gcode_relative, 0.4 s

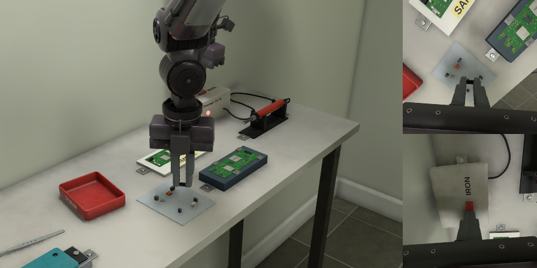R 597 -103 888, 7 -2 -100, -95 31 -7, 0. L 487 227 849, 0 0 -100, -95 -30 0, 12. Base. Camera 153 960 1358, 33 -82 -46, -92 -38 1

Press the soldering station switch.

T1 G91 G1 X-0.3 Y0.1 Z-5.6
T2 G91 G1 X-7.5 Y-23.3 Z-0.2 A0.3 B-0.2 C-31.8 S9.7
